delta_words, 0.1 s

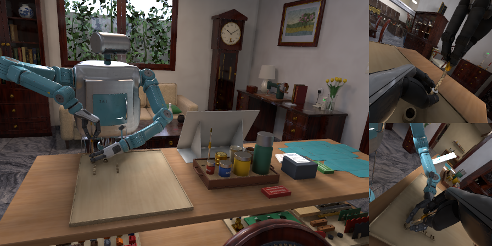R -415 425 1156, -1 100 0, 98 1 18, 3, tips 14 37 124, 24 56 126, 6 53 125. L -411 526 1156, -90 42 13, 14 0 99, 10, tips 15 -34 124, 24 -58 125, 6 -60 125. Base. Camera 1391, 2 28 96, 100 -6 0

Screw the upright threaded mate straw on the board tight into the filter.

R left 1 down 1 away 1 cw 15 close 3t503513496i498492497m500497498 L right 0 tipaway 0 close 10t501485495i499506498m500507497 B500500500
